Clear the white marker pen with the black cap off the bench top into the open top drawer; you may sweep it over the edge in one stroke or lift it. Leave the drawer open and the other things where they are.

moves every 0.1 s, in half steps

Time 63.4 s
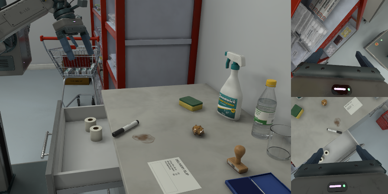C521 R447549474539590480467493406110e368539428 L396579699543590505445530422110e293513737

R498498500 L498498500
R504506499502506500500
R518520499506516501500
R533538497512532502500
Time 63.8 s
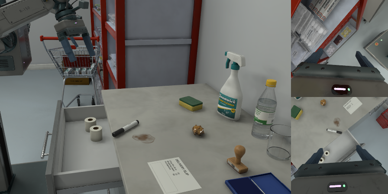C521 R448550474538590480465494407110e365534428 L396579699543590505445530422110e293512737

R547550497517548505500
R559562497523566506500
R571572497527582506460
R579582498527596506460
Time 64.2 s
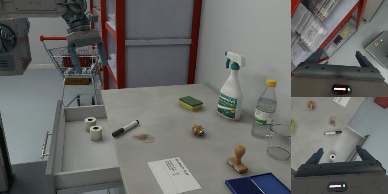C521 R456560473529594480439502421110e365508435 L396579699543590505445530422110e293512737

R585588497525602506460
R585590497521606507500
R586592495517608507460
R582592494511608506476
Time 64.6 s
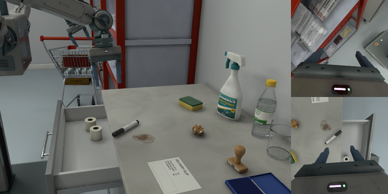C521 R471575472511597480404505473070e383489453 L396579699543590505445530422110e293512737

R578596494507608507500
R570598493503606507500
R562600491501604506500
R550594490497594506500
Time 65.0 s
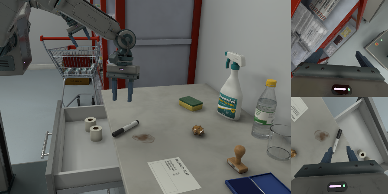C521 R481589472497598480403501523046e405489470 L396579699543590505445530422110e293512737

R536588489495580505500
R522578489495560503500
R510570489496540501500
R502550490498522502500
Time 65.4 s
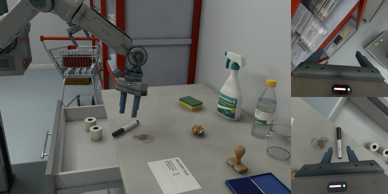C521 R486604470486597481419500559046e418498478 L396579699543590505445530422110e293512737

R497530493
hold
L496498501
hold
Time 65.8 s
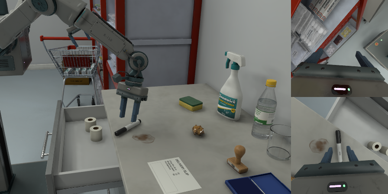C521 R486606469485597481420500561046e420500479 L396579699543590505445530422110e293512737

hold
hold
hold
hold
